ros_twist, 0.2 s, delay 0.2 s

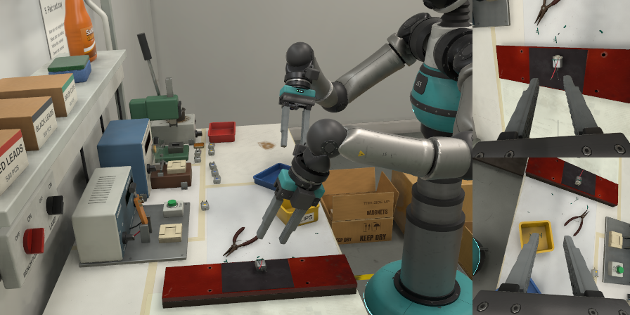R 426 112 948, 16 58 -80, 96 8 26, 38. L 512 400 880, 41 -13 -90, -91 -12 -40, 37. Camera 600 1230 1411, -3 -92 -40, -100 5 -5

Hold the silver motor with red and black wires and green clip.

right_twist: {linear: {x: 0.020, y: 0.054, z: -0.023}, angular: {x: -0.15, y: 0.01, z: 0.05}}
right_gripper: {position: 0.038}
left_twist: {linear: {x: 0.022, y: -0.010, z: -0.069}, angular: {x: 0.10, y: 0.45, z: 0.00}}
left_gripper: {position: 0.037}
